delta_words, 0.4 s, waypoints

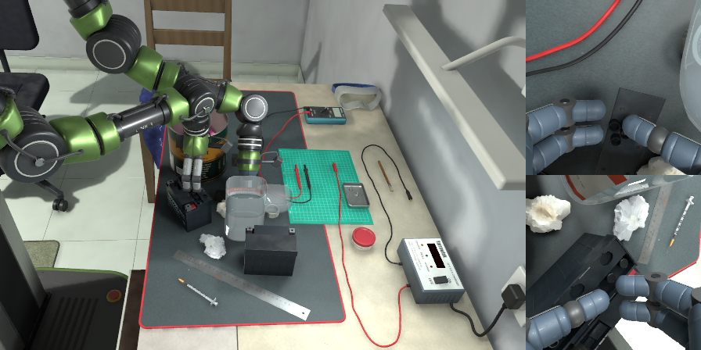R -108 766 769, -2 87 -49, -3 -50 -87, 6, tips 0 -12 129, 12 11 131, -12 11 130. L 20 857 859, 0 100 0, 0 0 -100, 14, tips 0 16 130, 12 -15 130, -12 -15 131. Base. Camera 862, 5 67 74, 100 -7 0

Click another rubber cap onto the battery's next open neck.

R left 1 down 2 near 2 tipaway 0 open 1t500500500i500500500m500500500 L right 0 open 1t500501500i500500500m500499500 B500500500
